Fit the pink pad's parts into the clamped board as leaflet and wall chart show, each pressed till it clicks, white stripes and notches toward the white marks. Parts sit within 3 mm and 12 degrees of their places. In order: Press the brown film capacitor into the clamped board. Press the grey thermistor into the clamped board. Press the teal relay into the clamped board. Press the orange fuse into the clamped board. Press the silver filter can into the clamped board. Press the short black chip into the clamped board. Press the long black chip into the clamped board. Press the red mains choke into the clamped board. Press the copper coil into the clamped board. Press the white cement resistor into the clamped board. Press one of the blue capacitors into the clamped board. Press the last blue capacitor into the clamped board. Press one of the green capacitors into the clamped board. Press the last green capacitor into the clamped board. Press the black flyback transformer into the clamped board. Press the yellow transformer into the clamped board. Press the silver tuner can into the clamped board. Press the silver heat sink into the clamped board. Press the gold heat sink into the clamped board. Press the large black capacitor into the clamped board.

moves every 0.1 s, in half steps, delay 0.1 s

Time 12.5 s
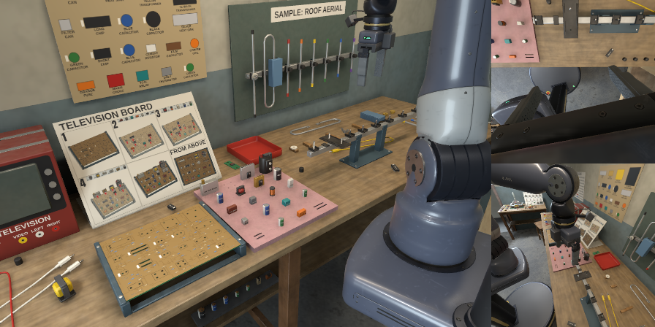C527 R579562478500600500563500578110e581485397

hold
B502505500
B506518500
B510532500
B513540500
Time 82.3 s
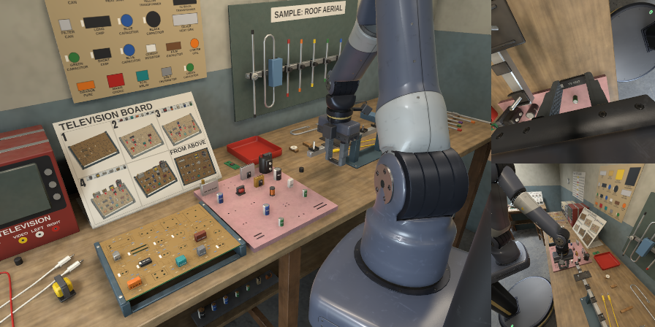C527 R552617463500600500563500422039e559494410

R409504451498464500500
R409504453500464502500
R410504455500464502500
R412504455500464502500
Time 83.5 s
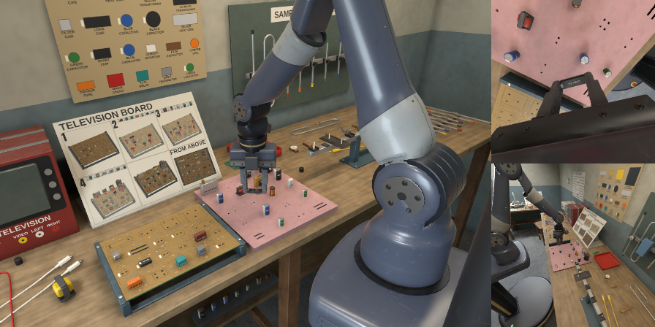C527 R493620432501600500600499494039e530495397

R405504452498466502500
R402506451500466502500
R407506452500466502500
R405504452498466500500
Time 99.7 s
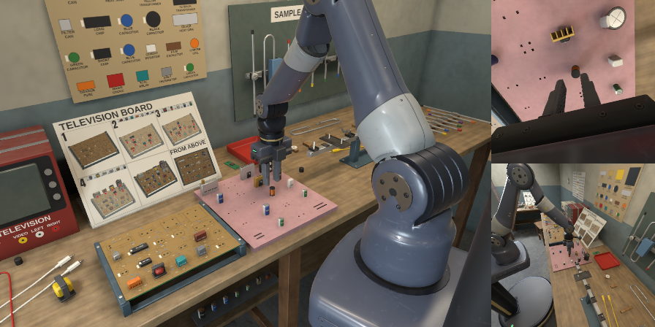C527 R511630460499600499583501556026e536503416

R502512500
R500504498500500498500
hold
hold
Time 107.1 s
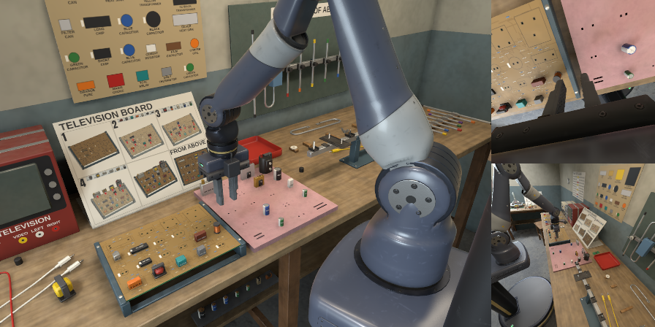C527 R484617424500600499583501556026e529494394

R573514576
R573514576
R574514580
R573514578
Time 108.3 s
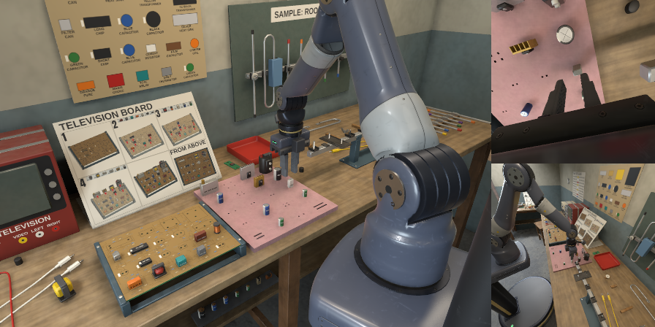C527 R525628470499600499583501556026e544505421

R500512498
hold
hold
hold
hold
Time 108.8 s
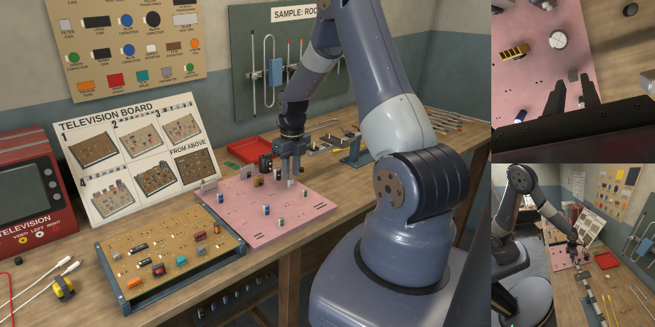C527 R525631470500600499583501556026e544505422

R500500498
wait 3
R502510500
R502520500
R500524500
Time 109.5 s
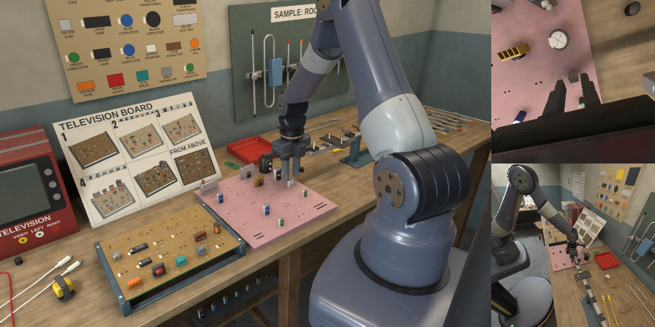C527 R526633470500600499583501556026e543507424

R500524500
R502518498
R502508500
hold
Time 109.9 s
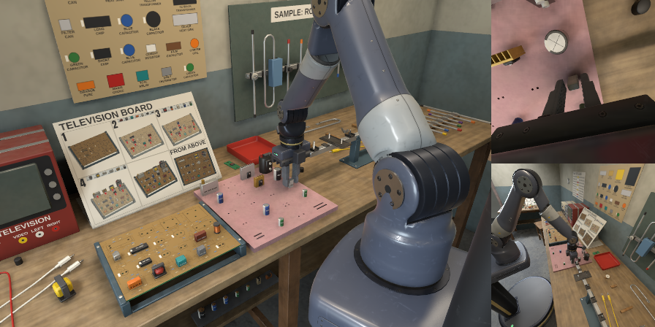C527 R526637470500600499583501556026e542509426

R500500498
R500500498502500500474
hold
hold
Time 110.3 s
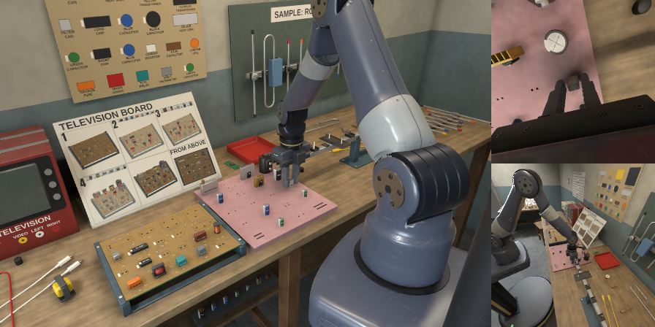C527 R525637470500600500583500556018e542509426

hold
hold
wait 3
R500474498
R492452492
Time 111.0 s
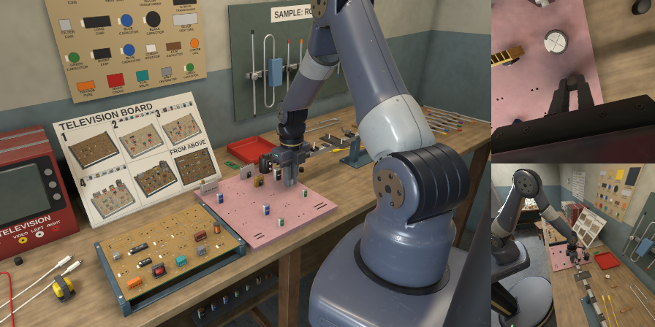C527 R525637470500600500583500556015e542508425

R467452464
R441464440
R426476427
R423484425
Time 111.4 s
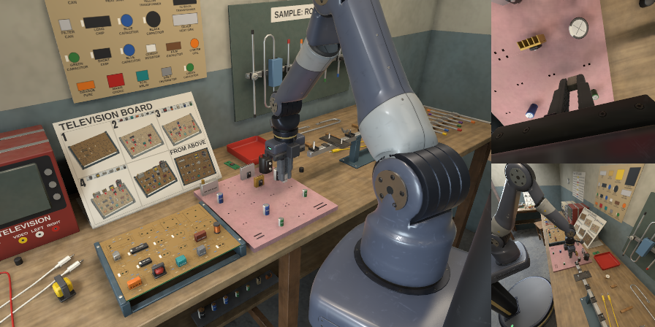C527 R516628461500600501583499556015e538501414

R423488423
R423486423
R423486423
R423488423
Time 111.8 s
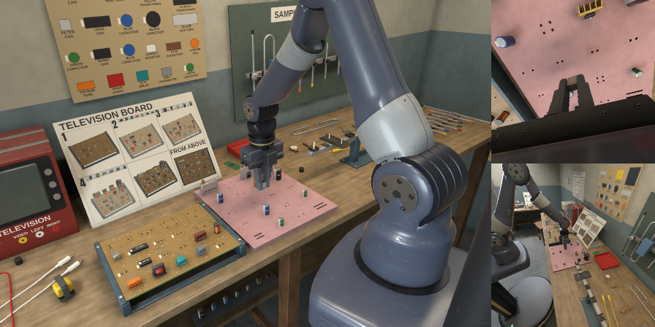C527 R499625444501600501583499556015e530498404

R421488424
R423488425
R423486423498500502500
R423486423
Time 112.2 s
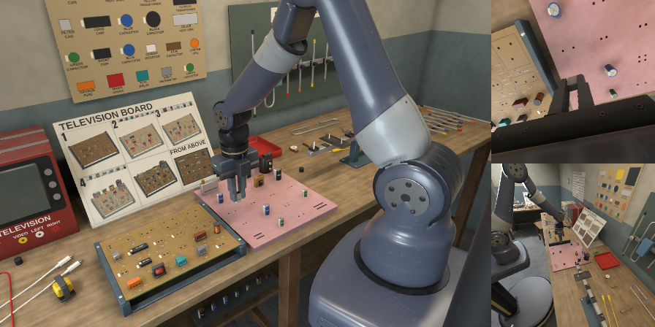C527 R482622427501600500583499556015e523498395

R423488425
R421490426
R426496427
R429506430
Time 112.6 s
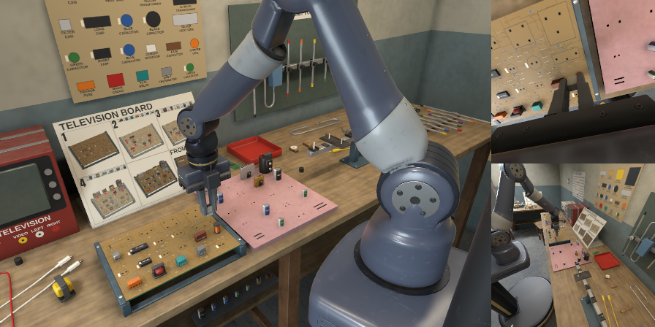C527 R465620411500600500583500556015e516499386

R447524447
R465540465
R484538483
R497528495
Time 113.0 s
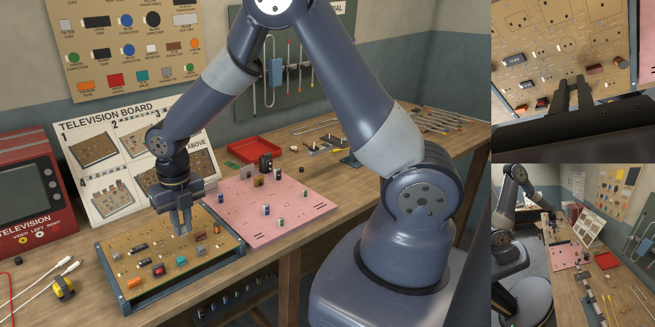C527 R455626400500600500583500556015e507505384

R502514500
hold
hold
hold
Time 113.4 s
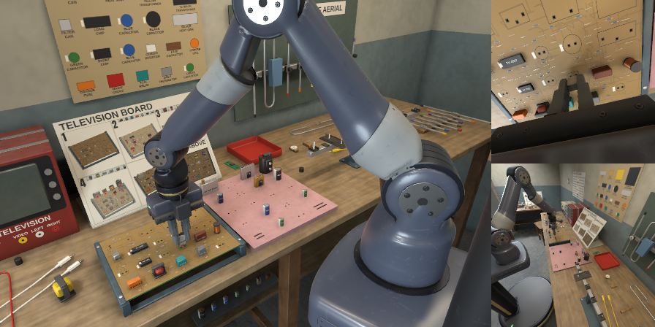C527 R455629400500600500583500556015e506506384

hold
R502498502
R503498503
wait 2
R502498500
hold
R502500500
R502504500
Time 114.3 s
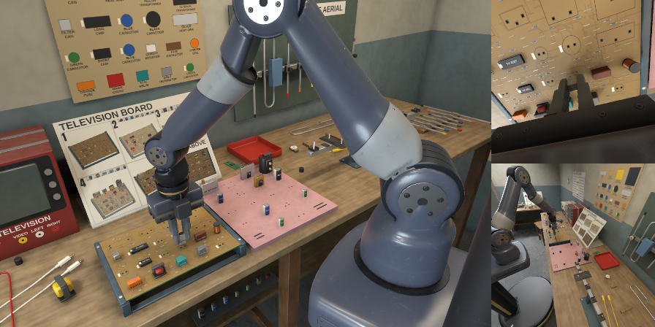C527 R455629400500600500583500556015e506506384

R502508498
R502508500
R502506500
R502506502
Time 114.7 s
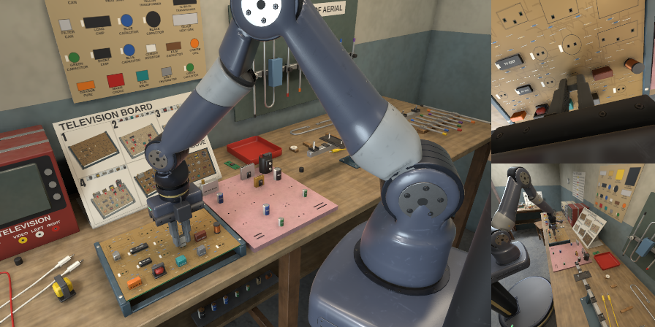C527 R455631400500600500583500556015e505507384

R502506500
R502506500
hold
R502500500
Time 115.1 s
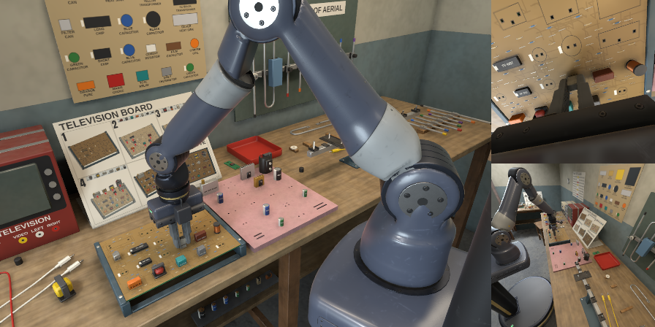C527 R455632400500600500583500556015e505507385

hold
R502498500
R502496500
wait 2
R502496500500500500514
R502496500500500500511
hold
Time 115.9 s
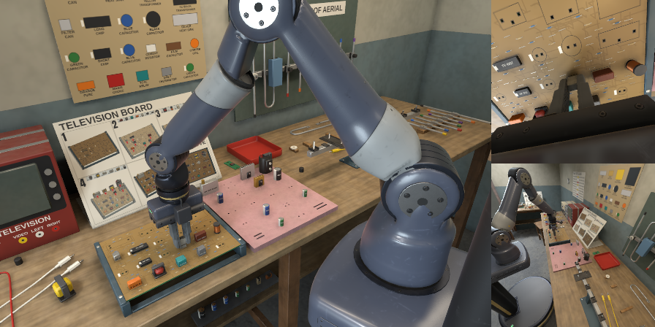C527 R455632400500600500583500556024e505507384

hold
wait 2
R502478500
R504454501
R517440512
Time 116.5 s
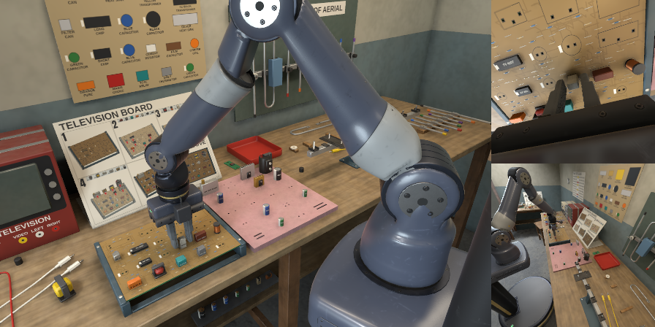C527 R455628400500600500583500556026e507504384

R534442525500500500505
R556468540
R576494552
R583510557498500500497
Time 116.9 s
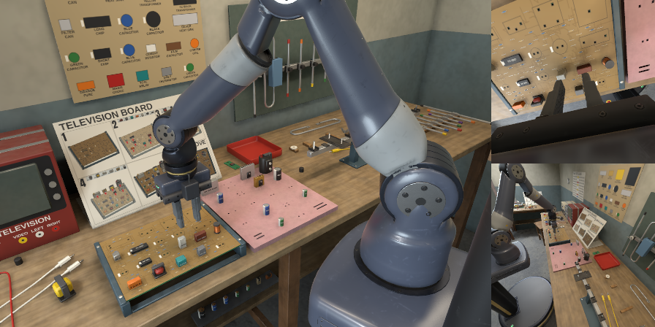C527 R464619406500600500583500556031e517498386

R583512559
R581510559
R581510557
R583512559
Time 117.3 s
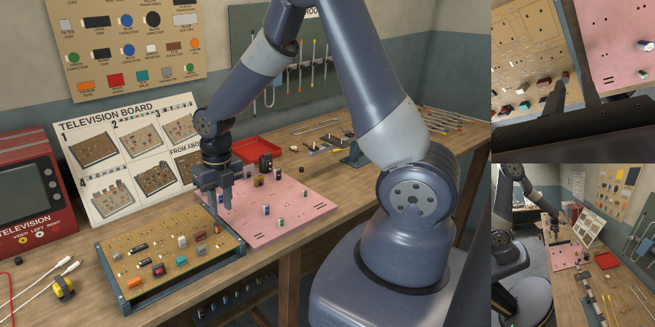C527 R481622419499600499583501556028e525496393

R581512557
R578510556
R575512550502500498500
R556518540
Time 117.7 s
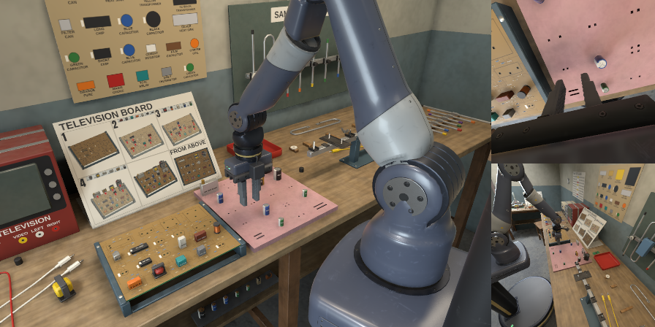C527 R498625432499600499583501556028e532496400

R539526528
R520524514
R507520503
R502512500
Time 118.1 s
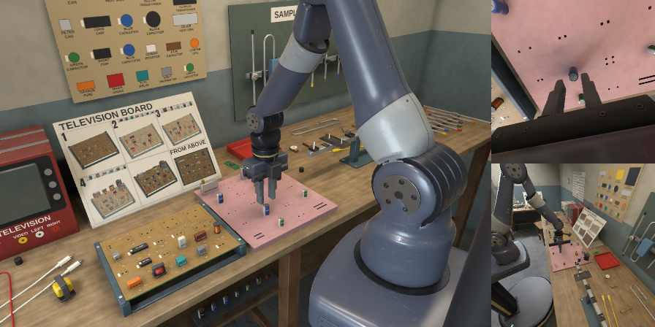C527 R505630437500600499582500557028e532498405

hold
hold
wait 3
R500500498
hold
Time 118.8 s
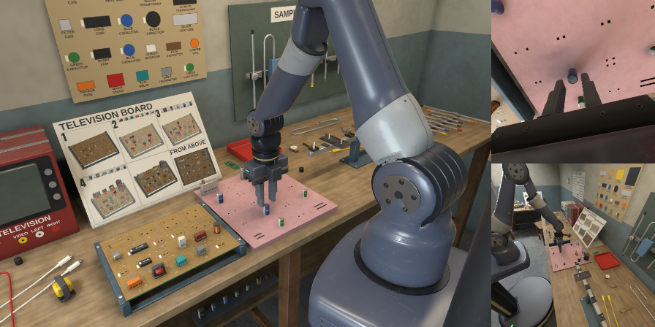C527 R505631437500600500583500556028e531499406

hold
hold
R500508500
R500520502
R500524502
